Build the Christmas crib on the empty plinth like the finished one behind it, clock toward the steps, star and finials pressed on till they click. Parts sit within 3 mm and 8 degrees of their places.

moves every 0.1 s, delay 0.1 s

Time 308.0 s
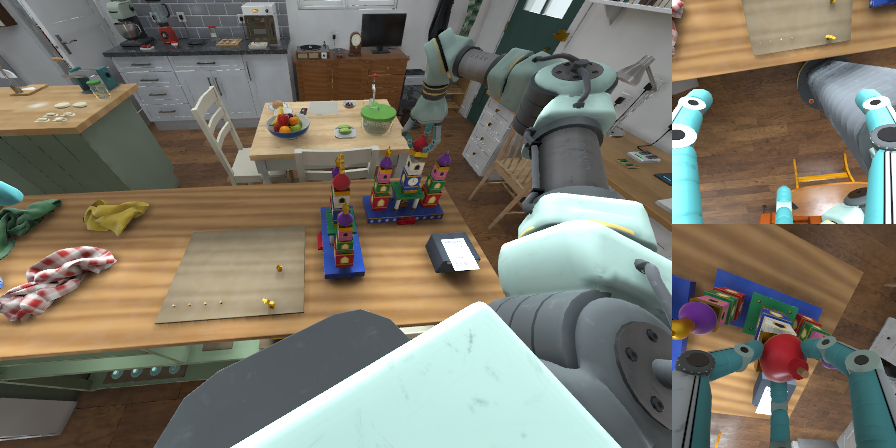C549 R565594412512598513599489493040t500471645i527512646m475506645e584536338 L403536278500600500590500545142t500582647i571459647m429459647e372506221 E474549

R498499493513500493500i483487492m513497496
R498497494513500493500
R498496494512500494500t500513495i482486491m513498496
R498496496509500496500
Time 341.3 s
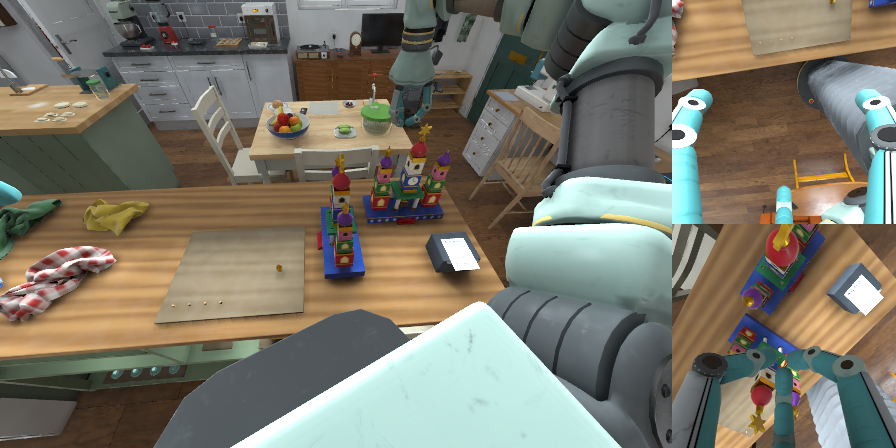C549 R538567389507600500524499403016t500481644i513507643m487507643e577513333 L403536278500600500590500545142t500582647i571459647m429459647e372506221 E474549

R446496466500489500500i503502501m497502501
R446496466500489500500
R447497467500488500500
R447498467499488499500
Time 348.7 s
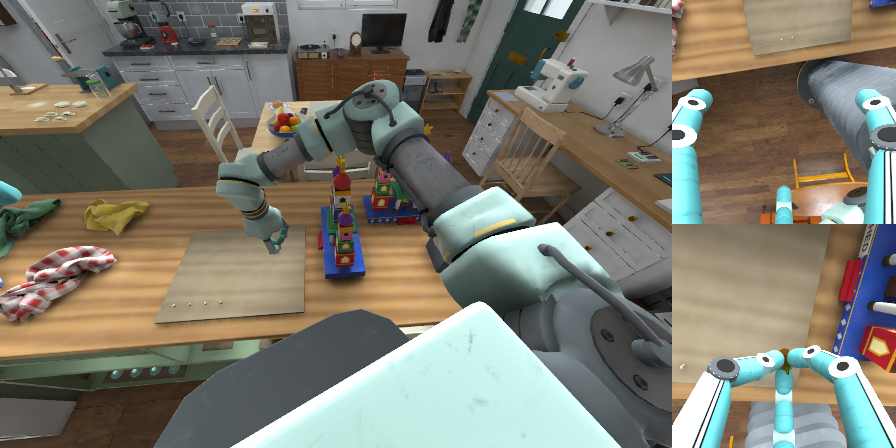C549 R456631341508599511596496472007t500491644i511507645m488507645e517542343 L403536278500600500590500545142t500582647i571459647m429459647e373506221 E474549

R522441510499498500500
R523442511
R524442512499498500500
R524442511
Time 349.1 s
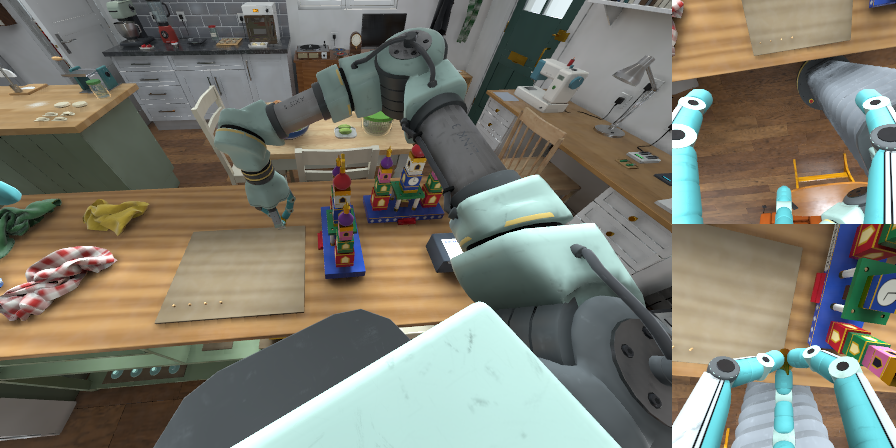C549 R464606345507599510597496474007t500491644i511507645m488507645e528527342 L403536278500600500590500545142t500582647i571459647m429459647e372506221 E474549

R525442511499498500500
R526444512
R528445514500498500500
R533449516500498500500t500534471m543477452
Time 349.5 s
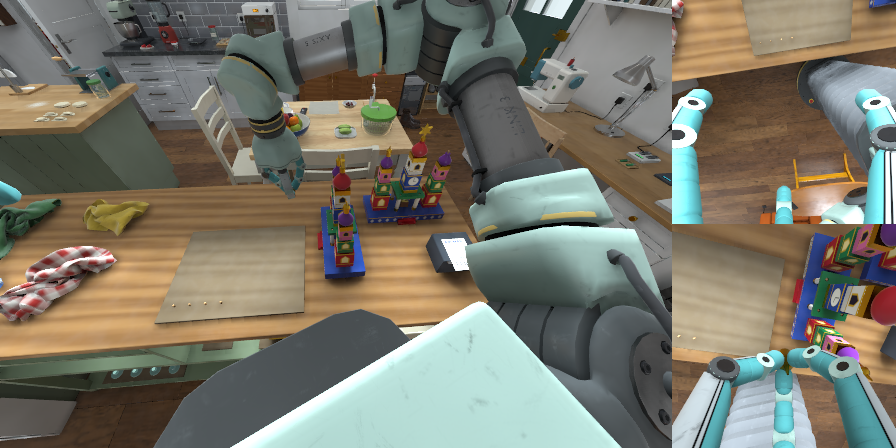C549 R473585350507599510597496477007t500491644i510507645m488507645e538514339 L403536278500600500590500545142t500582647i571459647m429459647e372506221 E474549

R538454519500498500500
R544462522499498500500
R548470525
R552480527500498500500
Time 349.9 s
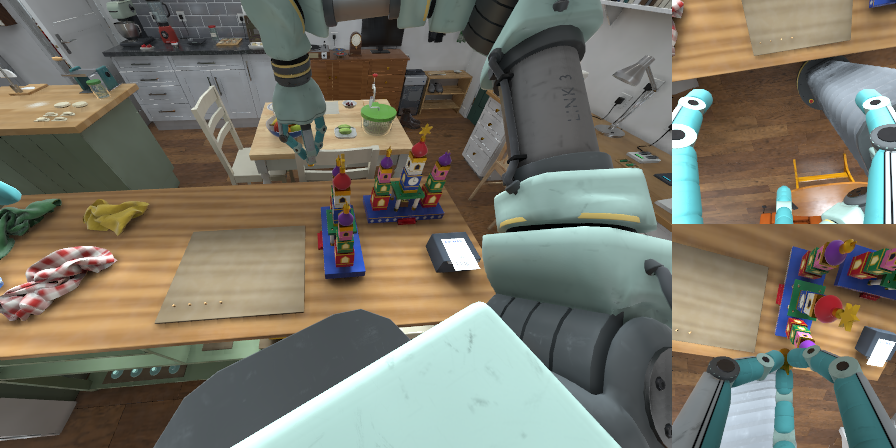C549 R486568357506599509598496479007t500491644i511506645m488507645e551506335 L403536278500600500590500545142t500582647i571459647m429459647e372506221 E474549

R555489528500498500500
R556495529
R556499528500499500500
R556501528500498500500
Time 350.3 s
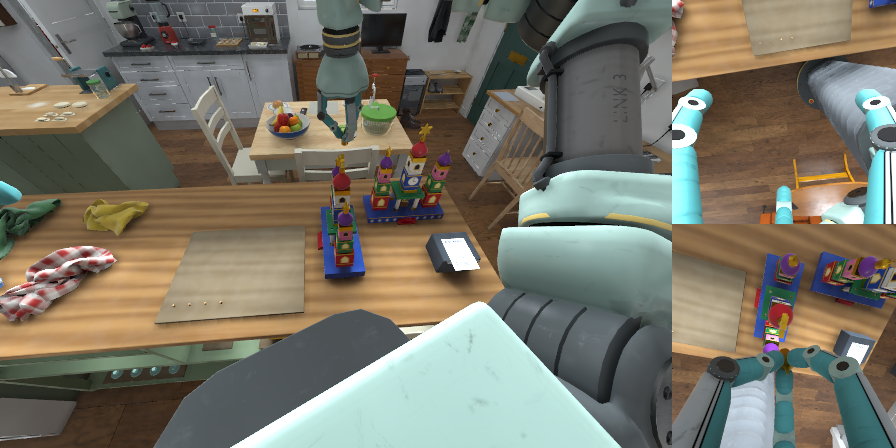C549 R505562368505599509598497481007t500491644i511506645m488507645e566505332 L403536278500600500590500545142t500582647i571459647m429459647e372506221 E474549

R556501528
R555502528499498499500
R555503528500498499500e522514499
R555504528500498500500e520516500
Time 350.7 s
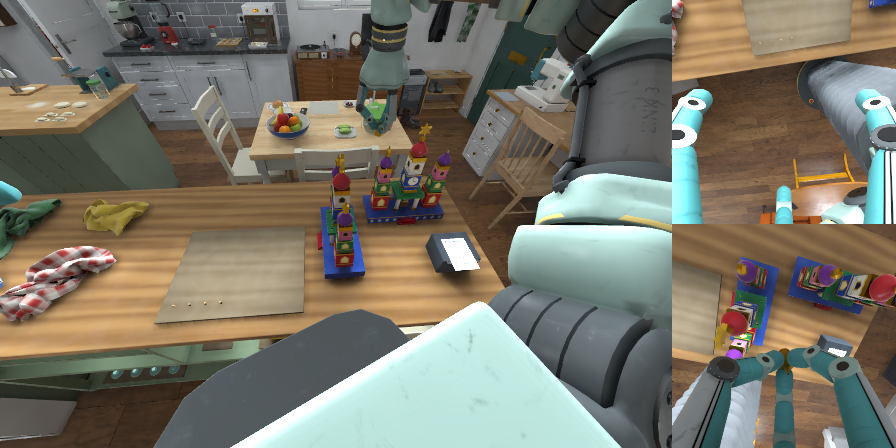C549 R525563379505600508599497483007t500491644i511506645m488507645e578509330 L403536278500600500590500545142t500582647i571459647m429459647e372506221 E474549

R555504528500498500500e518518501
R555505528i457477450e513517502
R555505527500498500500e510516503
R555505527e506516505
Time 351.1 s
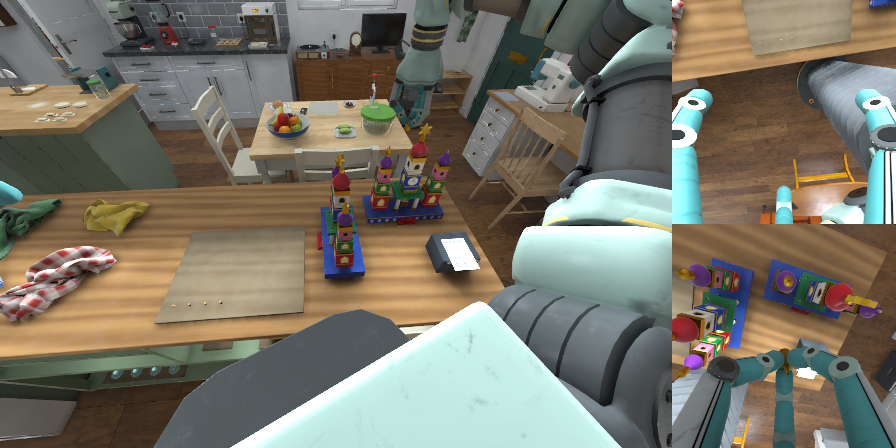C549 R543565389504600508599497486007t500491644i511506645m488507645e586515330 L403536278500600500590500545142t500582647i571459647m429459647e372506221 E474549

R554505527500498499500e500515507
R554506527500498499500
R553509527
R551516526500498500500
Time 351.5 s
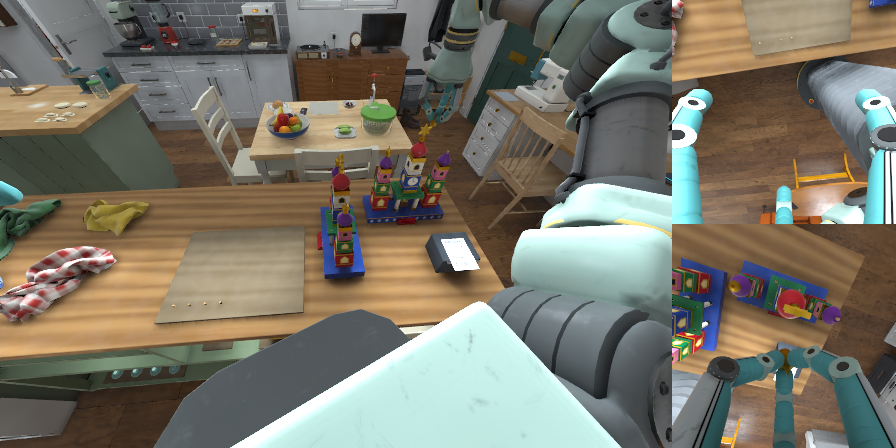C549 R566568401504600507599497488007t500491644i511507645m488507645e588521331 L403536278500600500590500545142t500582647i571459647m429459647e372506221 E474549

R547523524
R539532519500498500500
R530537514501498499500
R519538508501498499500
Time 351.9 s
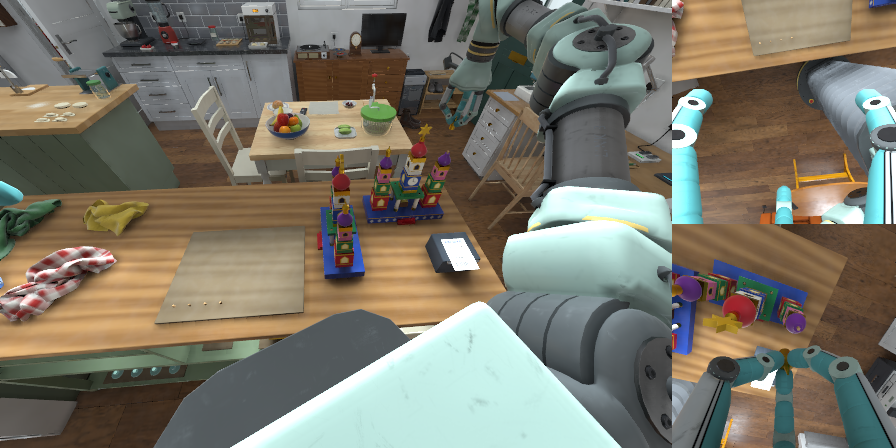C549 R584577411503600506599497490007t500491644i511507645m488507645e582528337 L403536278500600500590500545142t500582647i571459647m429459647e372506221 E474549

R511534504
R505527500500499500500t500533472m543477451
R501520498
R500511497
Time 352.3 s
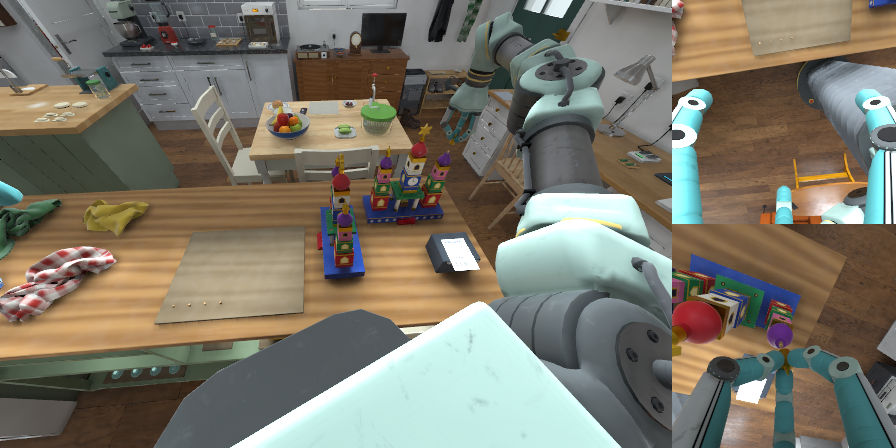C549 R589589414504600507600497492007t500491644i511507645m488507645e580536340 L403536278500600500590500545142t500582647i571459647m429459647e372506221 E474549

hold
hold
hold
hold
hold
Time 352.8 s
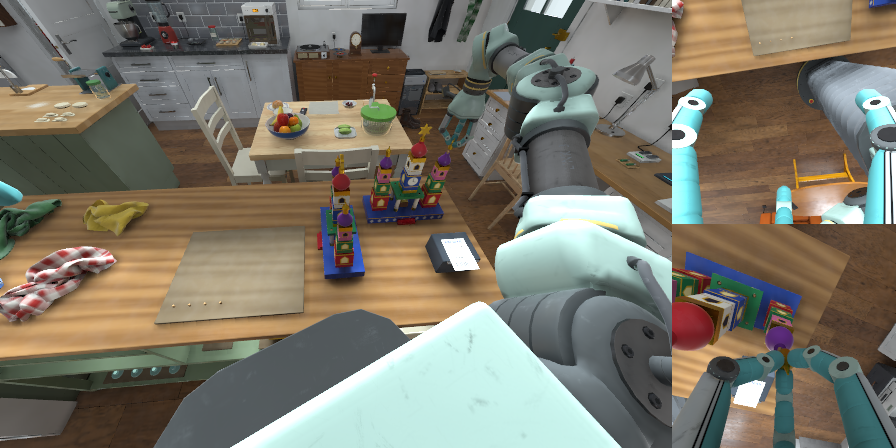C549 R590594414504600506600497493007t500491644i511507645m488507645e581538340 L403536278500600500590500545142t500582647i571459647m429459647e372506221 E474549

R496499496500500498500
R494500495499500497500
R494502495499500497500
R497504496
R499505497
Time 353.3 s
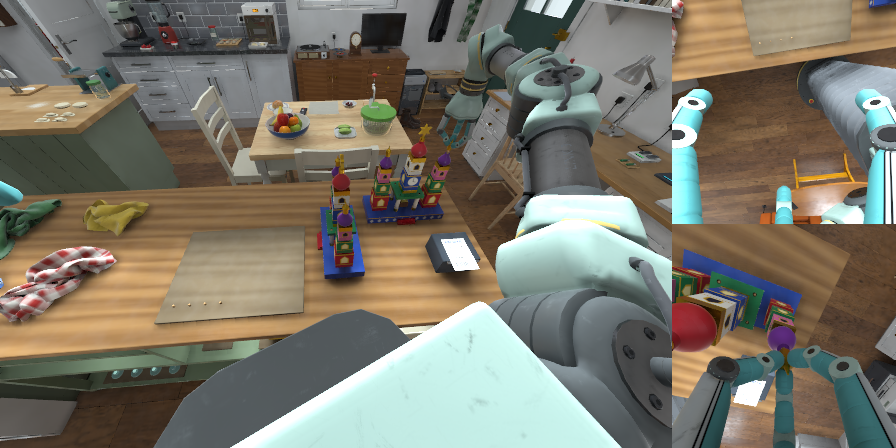C549 R588594414506600506600494493007t500491644i511507645m488507645e581538340 L403536278500600500590500545142t500582647i571459647m429459647e372506221 E474549

R500505497
R500505497
R500506497
Rt500533474i457477449
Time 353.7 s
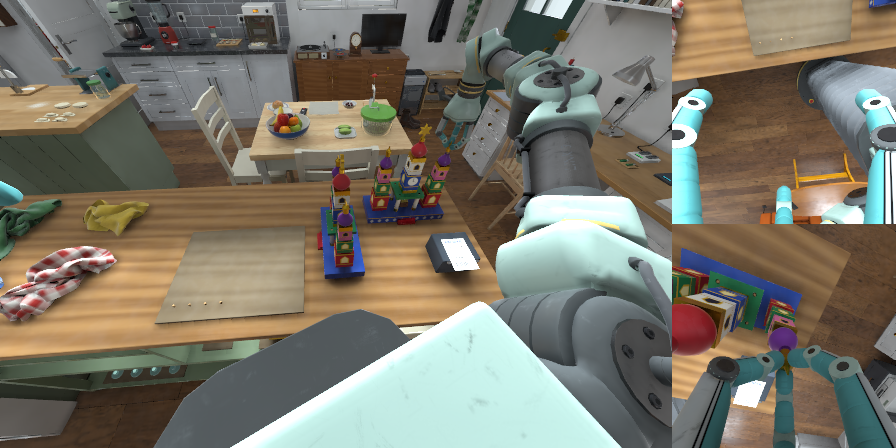C549 R588596414507600506600493493007t500491644i511507645m488507644e582538340 L403536278500600500590500545142t500582647i571459647m429459647e372506222 E474549

hold
hold
hold
hold
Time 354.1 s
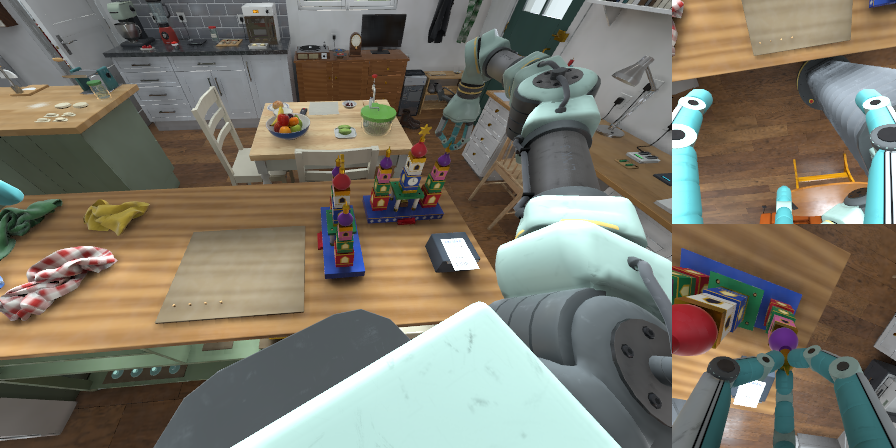C549 R588596414507600506599493492007t500491644i511507645m488507644e582538340 L403536278500600500590500545142t500582647i571459647m429459647e372506222 E474549

R501501498
R501497498i457477450m543477450
R501494498
R500492497i457477449
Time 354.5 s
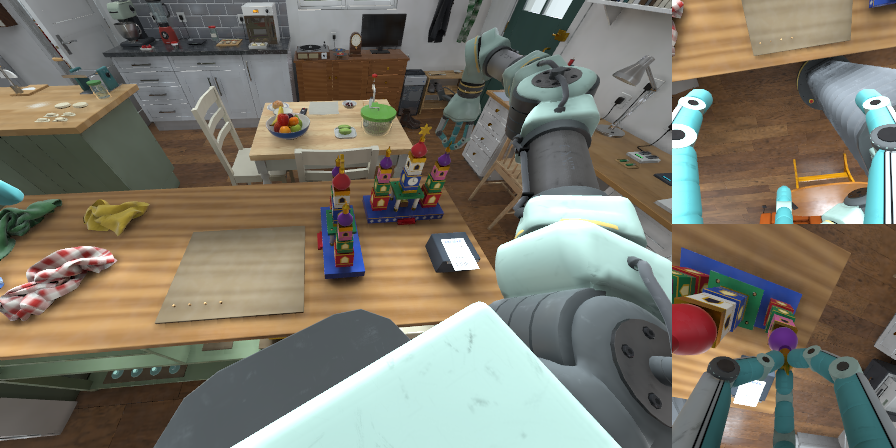C549 R588595414507600505599493493007t500491644i510507645m488507645e581538340 L403536278500600500590500545142t500582647i571459647m429459647e372506222 E474549

hold
R499495496
hold
hold
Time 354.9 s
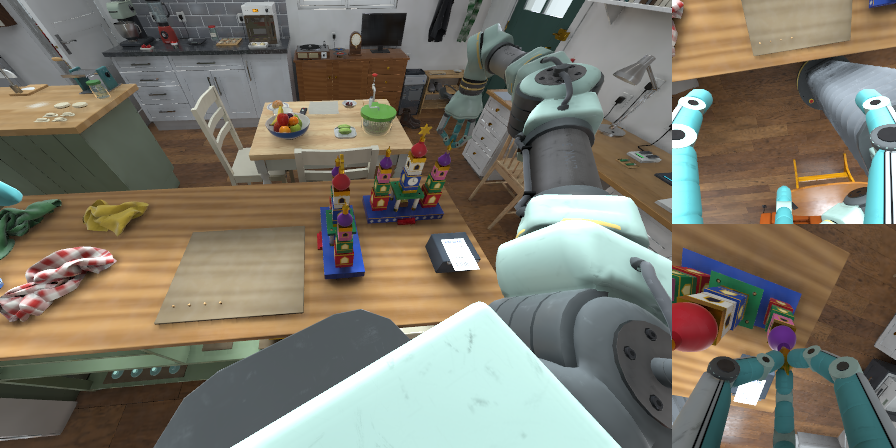C549 R589594414507600506600494493007t500491644i510507645m488507645e581537339 L403536278500600500590500545142t500582647i571459647m429459647e372506221 E474549

hold
hold
hold
R499498496
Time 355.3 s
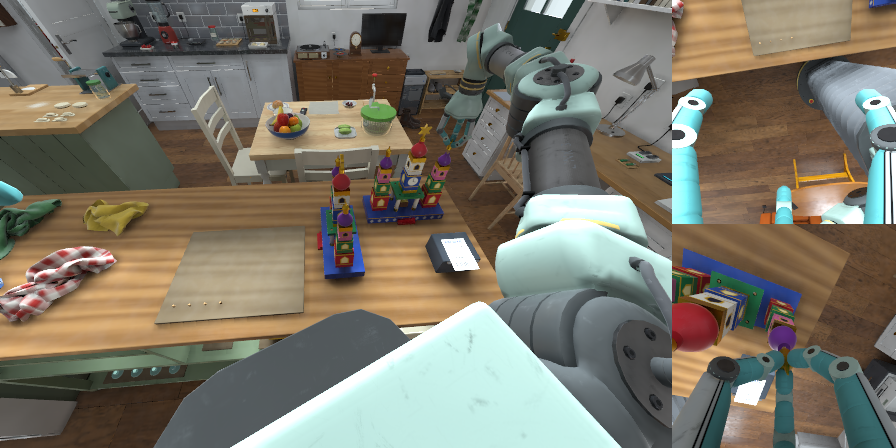C549 R588594414507600505600494493007t500491644i510507645m488507645e581537340 L403536278500600500590500545142t500582647i571459647m429459647e372506221 E474549

R498498495
R498497495
R498498495
R499498496
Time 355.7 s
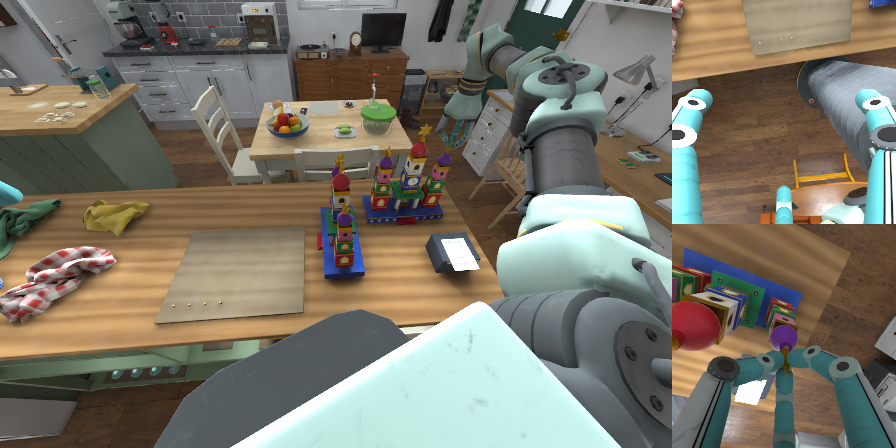C549 R588594413507600505600494493007t500491644i510507645m488507645e582537339 L403536278500600500590500545142t500582647i571459647m429459647e372506221 E474549

hold
Rt500532474i457477448m544478449
hold
R499498496 B499498501
R498498494 B499495503
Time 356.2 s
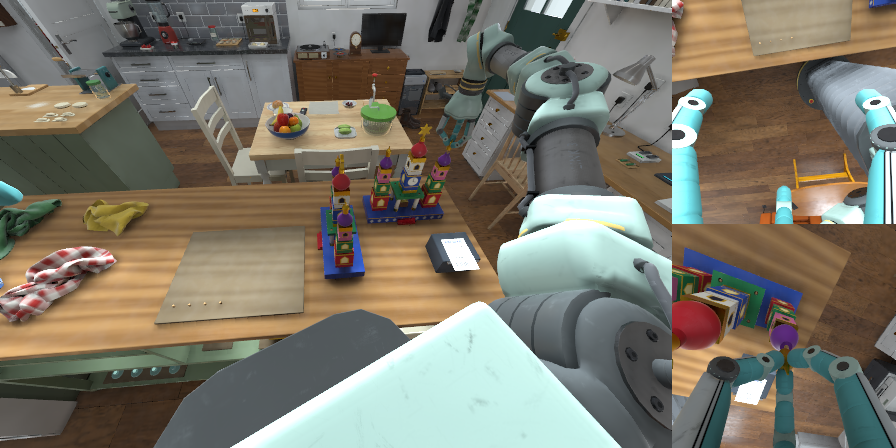C549 R588594413507600505600494493007t500491644i511507645m489507645e583537339 L403536278500600500590500545142t500582647i571459647m429459647e372506221 E474549

R499498492500501500500 B498491506
R500499490500502500500 B497489508
R500500490 B497487508
R500499489500502500500 B497487508
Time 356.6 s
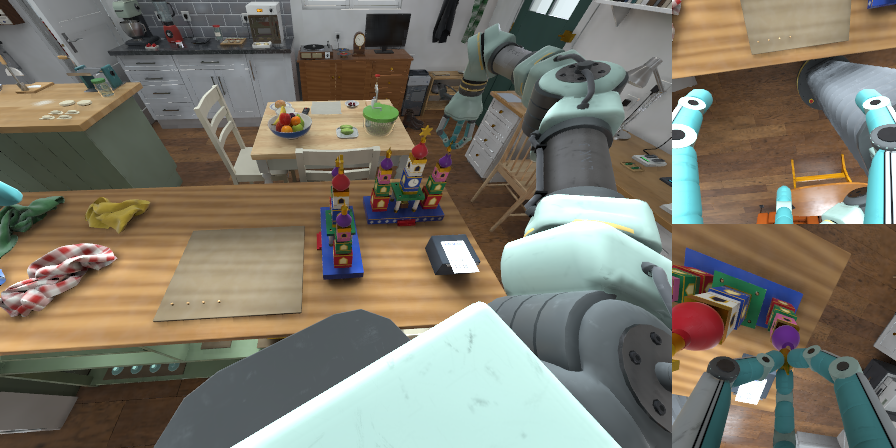C549 R588594411507600505599493491007t500491644i511507645m489507645e586536337 L403536278500600500590500545142t500582647i571459647m429459647e371506221 E474549

R498499490500502500500 B497488508
R497498491500502500500 B497490507
R496498492 B498493505
R497497494
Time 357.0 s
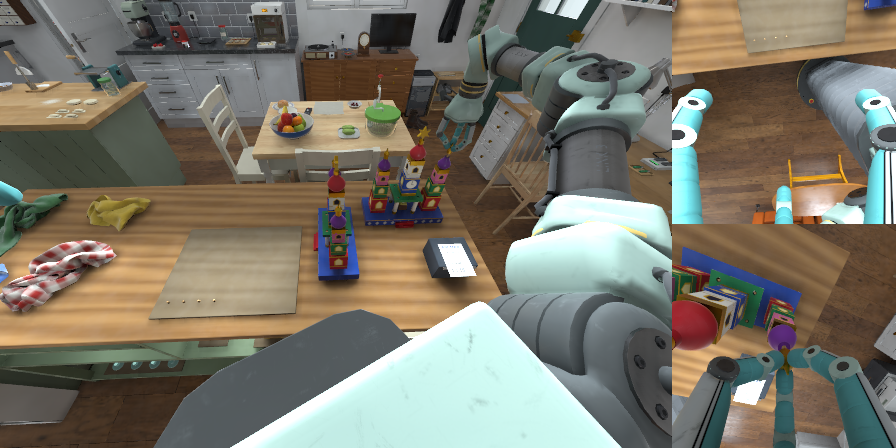C549 R586594408507600505599493489007t500491644i511507645m489507645e589535334 L403536278500600500590500544142t500582647i571459647m429459647e370506221 E474549

hold
Rt500532475m544477448
hold
hold
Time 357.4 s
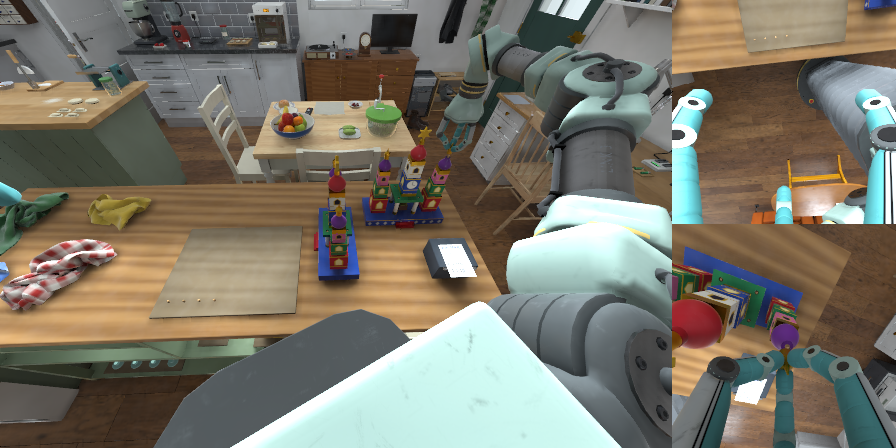C549 R587594408507600505599493489007t500491644i511507645m489507645e592535334 L403536278500600500589500545142t500582647i571459647m429459647e372506221 E474549

hold
R503500499501500501500
R505501500501500502500 L500499498
hold
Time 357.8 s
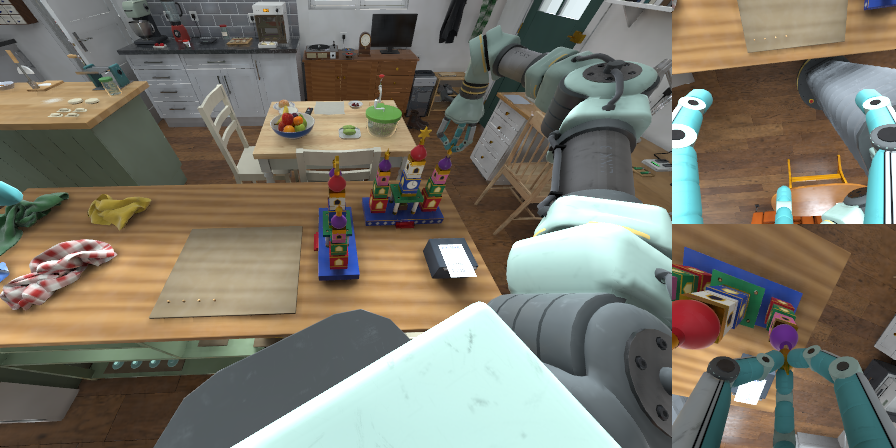C549 R587594408507600506599494489007t500491644i511507645m489507645e592535334 L403536278500600500590500544142t500582647i571459647m429459647e371506221 E474549

hold
hold
hold
hold
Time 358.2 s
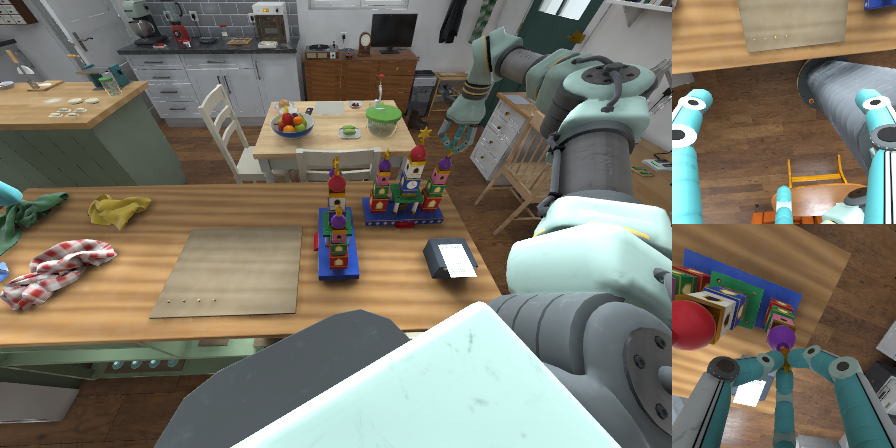C549 R588594408505600506599495489007t500491644i511507645m489507645e592536334 L403536278500600500590500545142t500582647i571459647m429459647e372506221 E474549

R499501497
R499502497
R499503497
R499503498501500501500
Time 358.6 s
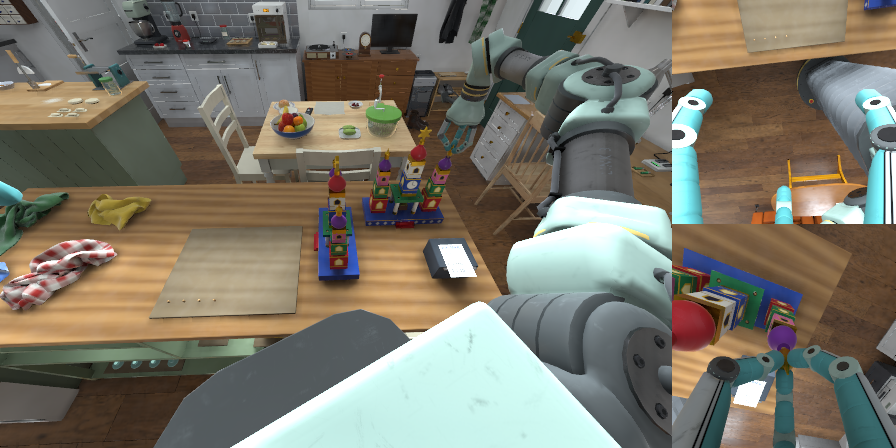C549 R588595408505600506599495489007t500491644i511507645m489507645e592536334 L403536278500600500590500545142t500582647i571459647m429459647e371506221 E474549

R499504498t500531476i456477447
R500504498
R500503498
R499502498
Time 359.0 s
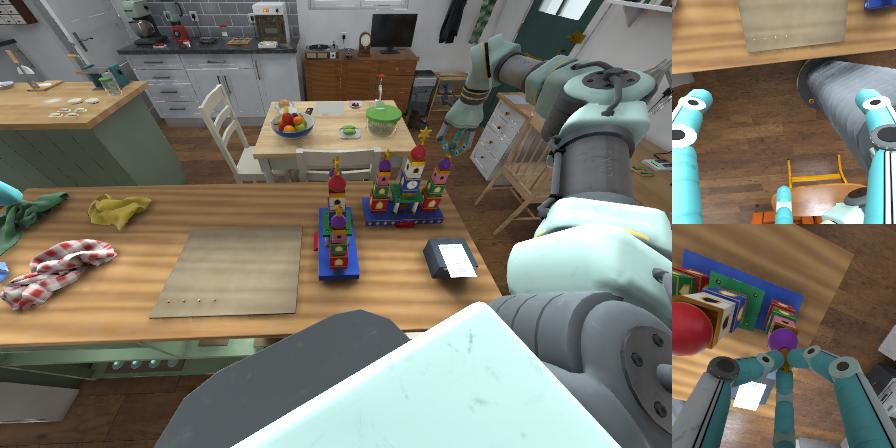C549 R588597408505600506599496489007t500491644i510507645m489507644e593537334 L403536278500600500590500545142t500582647i571459647m429459647e372506221 E474549

R499502498
R500502498
Ri457477448m544477447
hold
hold
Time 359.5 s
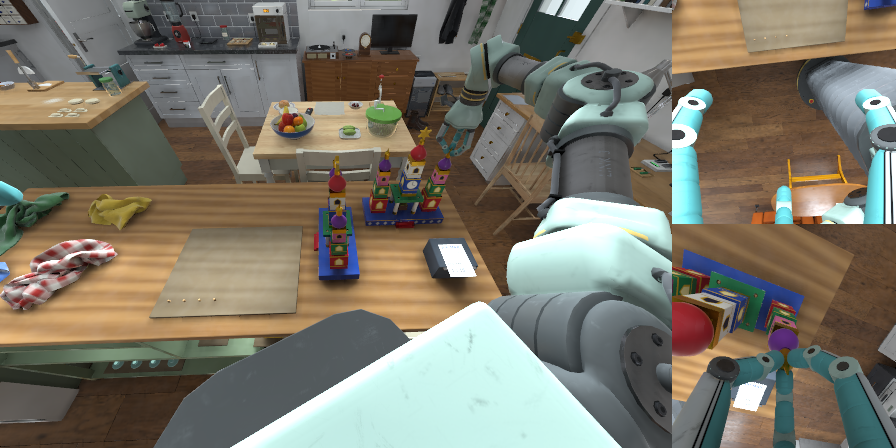C549 R588597408505600507599496489007t500491644i511507645m489507644e593537334 L403536278500600500590500545142t500582647i571459647m429459647e372506222 E474549

R500505498
R500508498
R501510498
R502512498
R502514499t500535469i458475451m541475453
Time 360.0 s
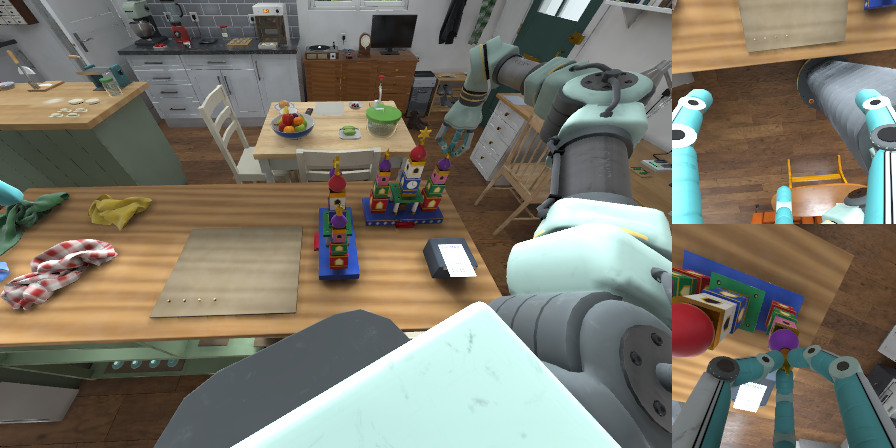C549 R587598409505600507599496489007t500491644i511507645m489507644e593538335 L403536278500600500590500545142t500582647i571459647m429459647e372506222 E474549

R502515499
hold
R503514499
R503511499
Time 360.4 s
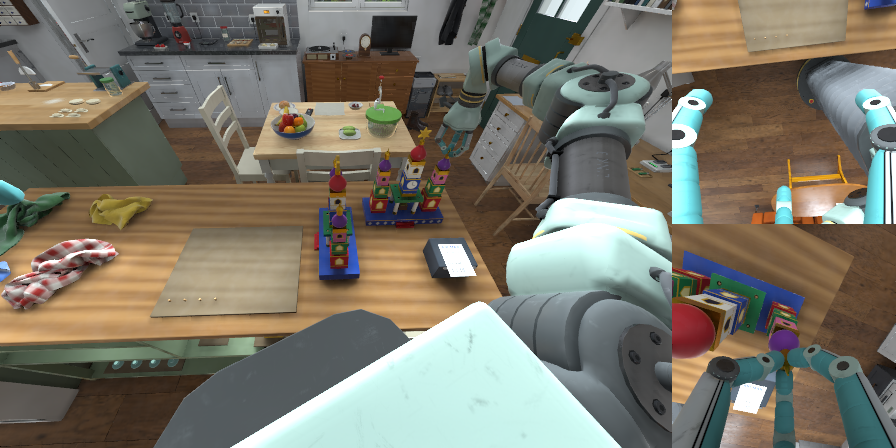C549 R587598409505600508599496489007t500491644i511506644m488507644e593538335 L403536278500600500590500545142t500582647i571459647m429459647e372506223 E474549

R503507499
R503503499
R503500498
R502498498
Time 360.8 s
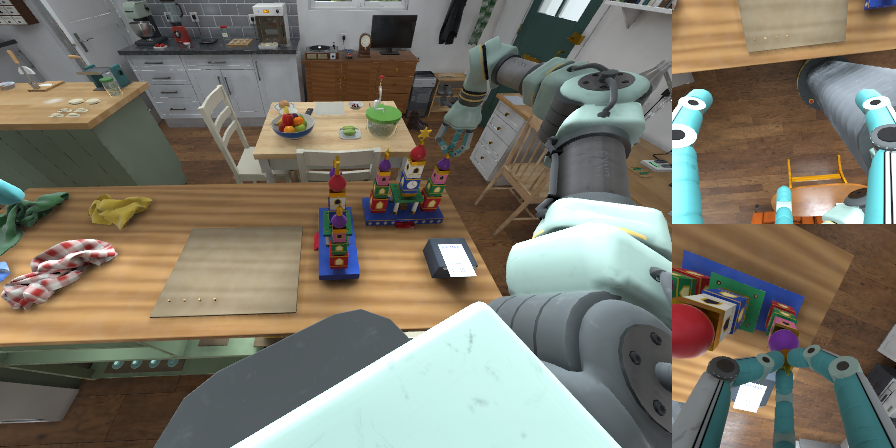C549 R587598409505600507599496489007t500491644i511506645m488507644e593538335 L403536278500600500590500545142t500582647i571459647m429459647e372506222 E474549

R501496497
hold
hold
hold
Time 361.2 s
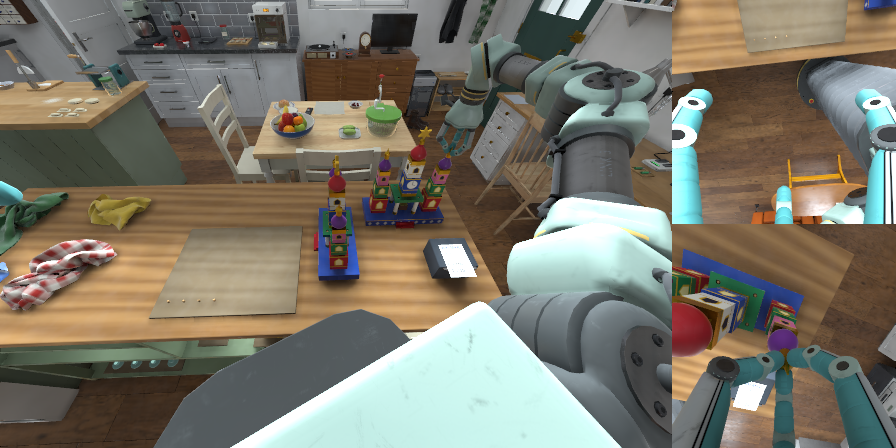C549 R588597408505600506599496489007t500491644i511506645m488507644e593537333 L403536278500600500590500545142t500582647i571459647m429459647e371506221 E474549

R499497498
hold
R499497498
R499492498
R500486498
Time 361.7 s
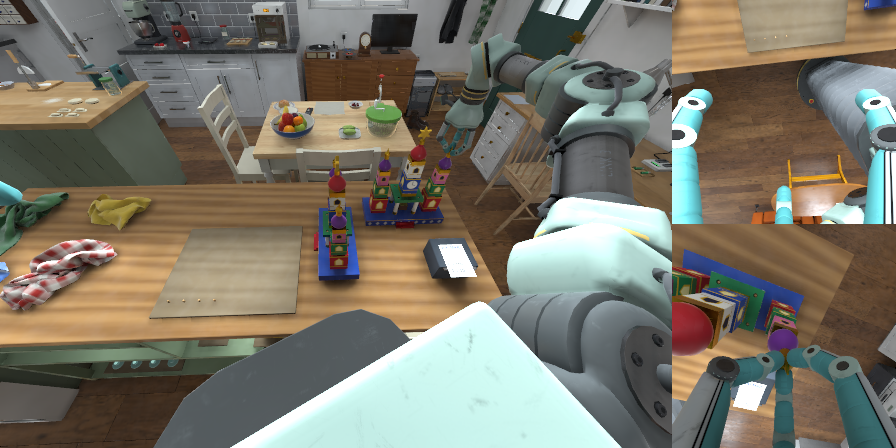C549 R588597408505600506599496489007t500491644i511506645m488507644e593537333 L403536278500600500590500545142t500582647i571459647m429459647e372506221 E474549

R500487498
hold
R499497497
hold
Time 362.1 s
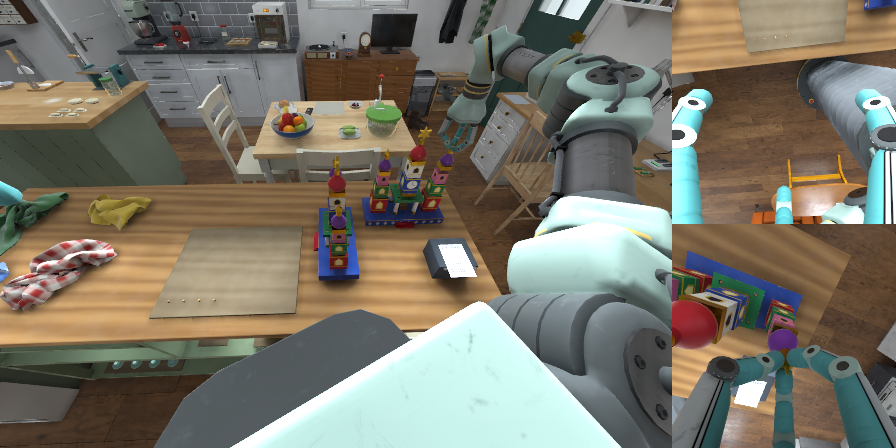C549 R588594408505600507599496489007t500491644i511506645m488507644e593536333 L403536278500600500590500545142t500582647i571459647m429459647e372506221 E474549

hold
R499501498499501499500
R498503498498501498500
R498504498
R498504498
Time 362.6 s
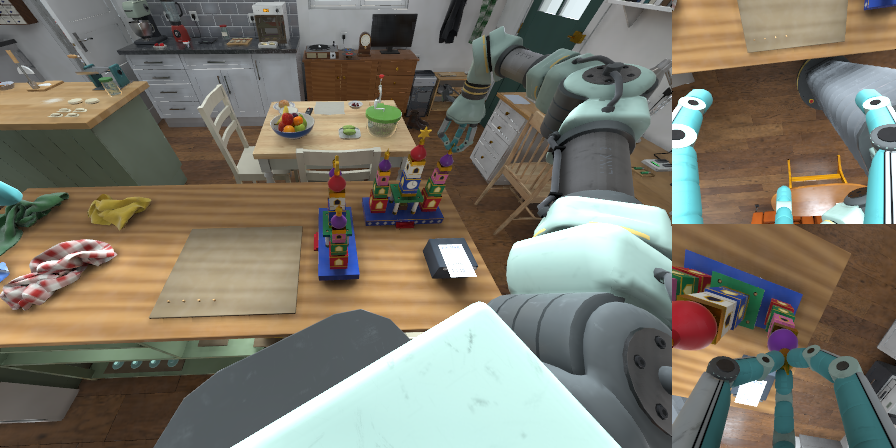C549 R588595408506600505599495488007t500491644i511506645m488507644e591536334 L403536278500600500590500545142t500582647i571459647m429459647e371506221 E474549

R499504498
R500504498
R500503498
R500502497
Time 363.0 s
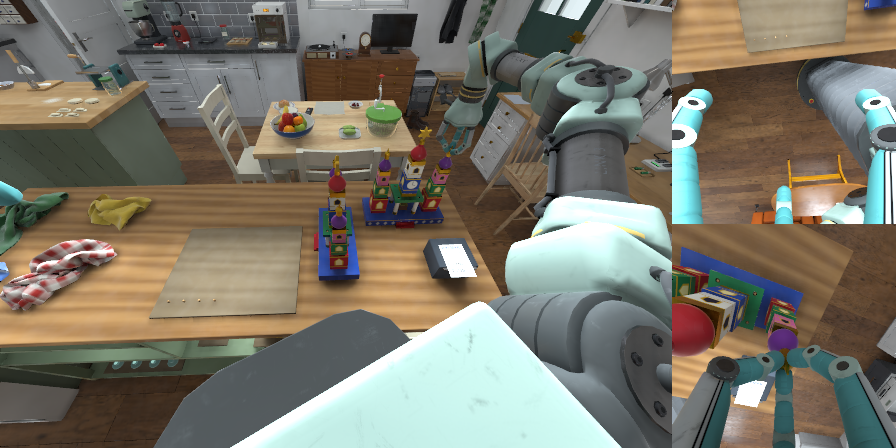C549 R587596408506600505599494488007t500491644i511506645m488507644e591537334 L403536278500600500590500545142t500582647i571459647m429459647e372506221 E474549

hold
hold
R499499498
hold
hold
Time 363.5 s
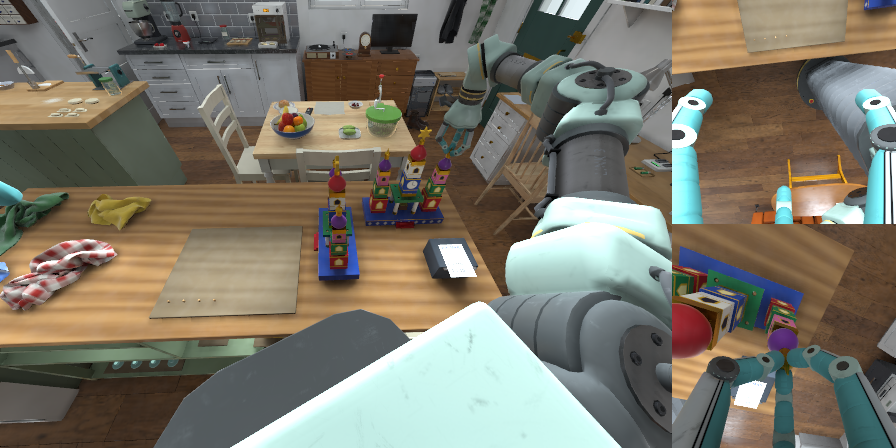C549 R587598408506600505599494488007t500491644i511506645m488507644e591537334 L403536278500600500590500545142t500582647i571459647m429459647e372506221 E474549

R500503498
R500506498
R500509498
R501512498
R501514499
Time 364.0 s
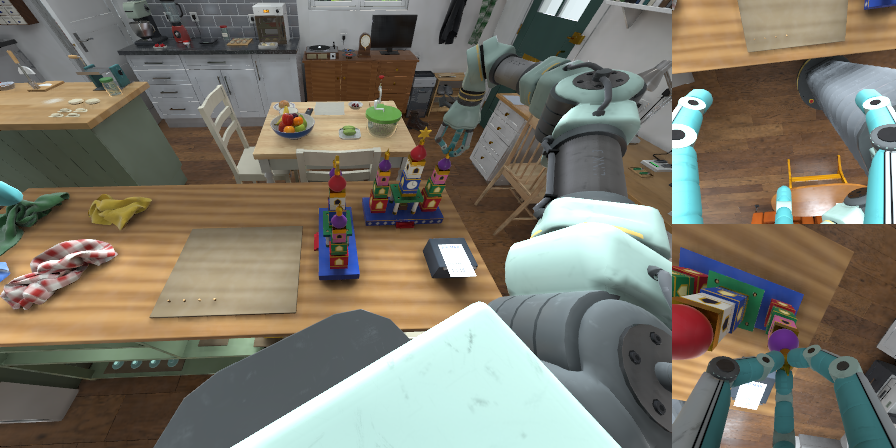C549 R587598409506600506599494488007t500491644i511506644m488507644e592538336 L403536278500600500590500545142t500582647i571459647m429459647e372506222 E474549

R502515499
R503516499
R504515499
R504511499
R503506499
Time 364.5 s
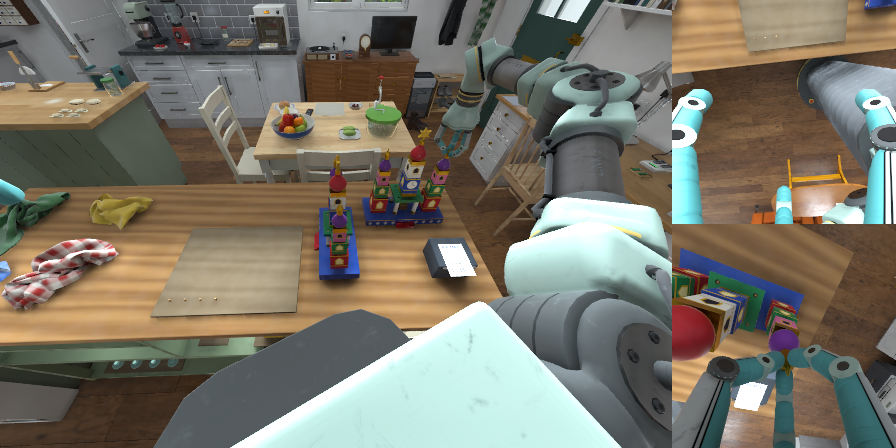C549 R587598410507600506599494488007t500492644i511507644m488507644e591538337 L403536278500600500590500545142t500582647i571459647m429459647e372506223 E474549

R503502499
R502499498
R502496498
R501494497
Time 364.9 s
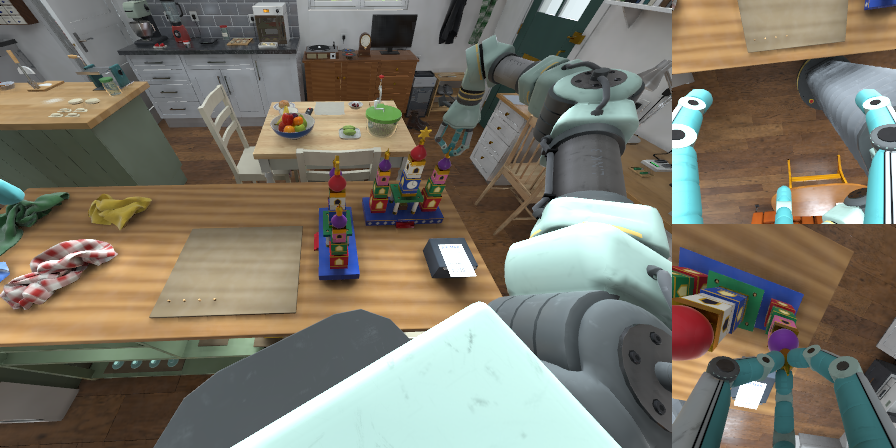C549 R587598409507600505599494488007t500492644i511506645m488507644e591537335 L403536278500600500590500545142t500582647i571459647m429459647e372506222 E474549

hold
hold
hold
hold
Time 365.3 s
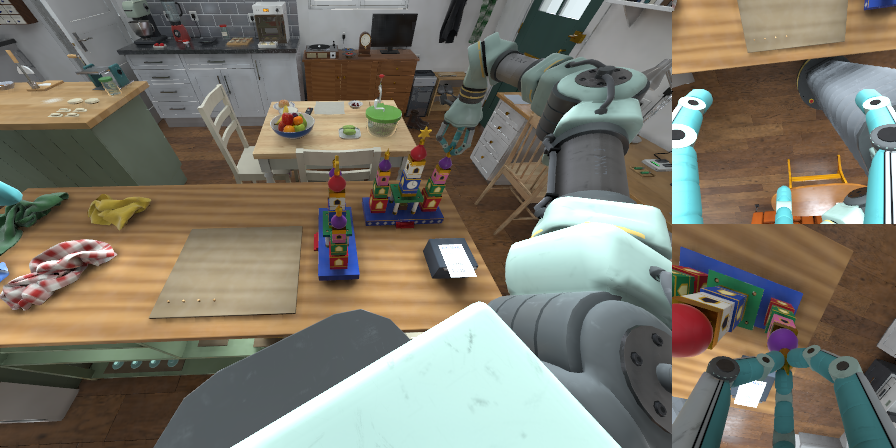C549 R587597408506600505599494488007t500492644i511506645m488507644e591537334 L403536278500600500590500545142t500582647i571459647m429459647e372506221 E474549

hold
hold
hold
R499498498
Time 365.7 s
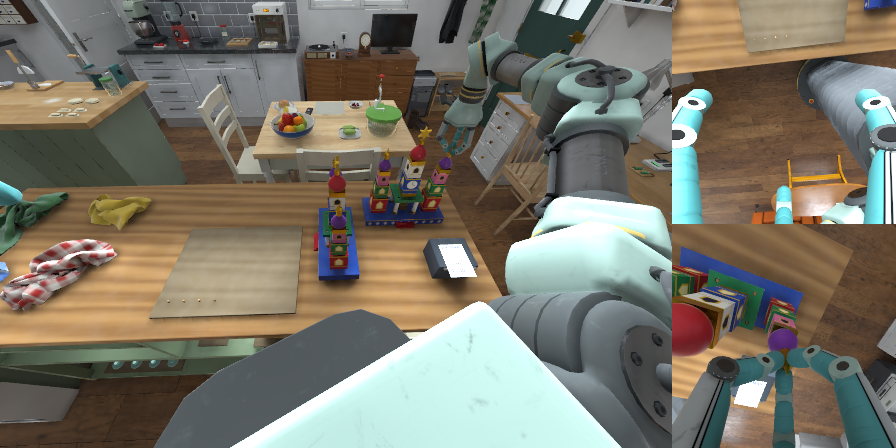C549 R587597408506600505599494488007t500492644i511506645m488507644e591537334 L403536278500600500590500545142t500582647i571459647m429459647e372506221 E474549

hold
R499497498
hold
R499498498
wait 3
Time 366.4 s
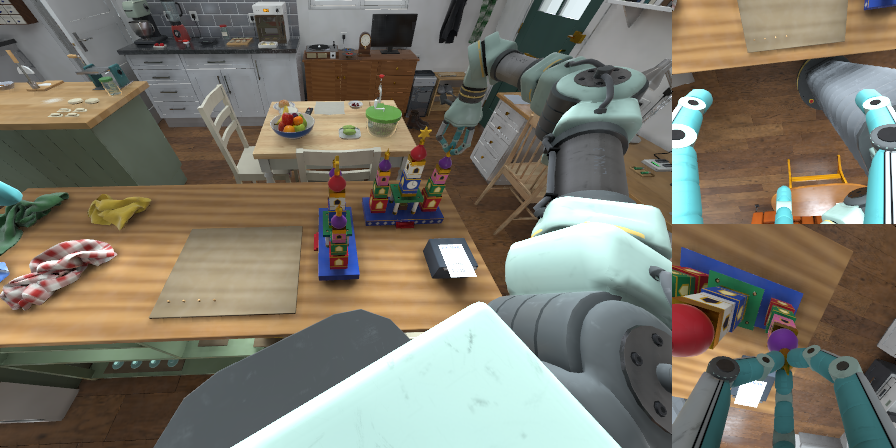C549 R587597408506600505599494488007t500492644i511506645m488507644e591537335 L403536278500600500590500545142t500582647i571459647m429459647e372506221 E474549

R500499498
R500500499
R500501499
R499502499
hold
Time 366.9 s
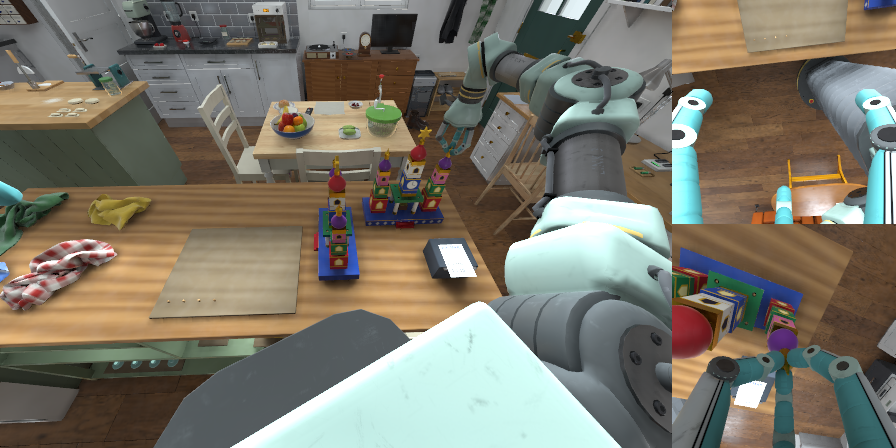C549 R587597409506600505599494488007t500492644i511506645m488507644e590537335 L403536278500600500590500545142t500582647i571459647m429459647e372506221 E474549

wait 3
Rt500520487i474485480m526485481
Rt500500501i499500500m501500500
Rt500499500i501500500m499500500
Rt500498500i502501500m498501500
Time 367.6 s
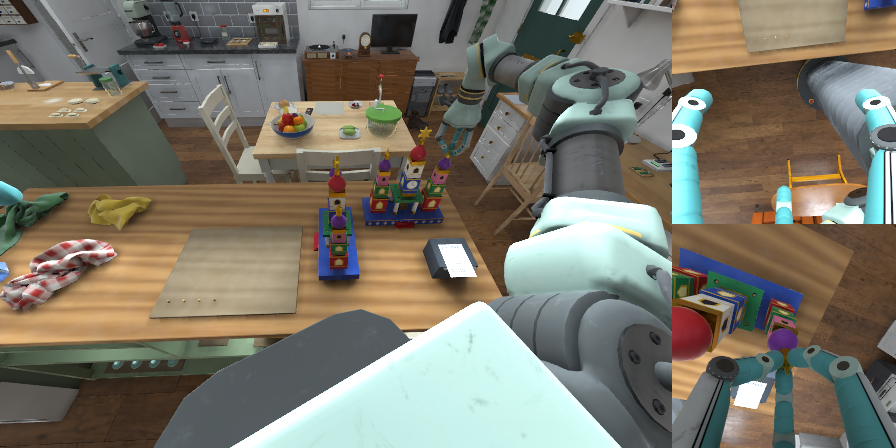C549 R587598409506600505599494488008t500491644i511506645m488507645e590537335 L403536278500600500590500545142t500582647i571459647m429459647e372506221 E474549

Rt500497499i502501499m498501499
Rt500490500i507504500m493504500
Rt500478501i517509501m483510501
Rt500472502i523513501m475514501
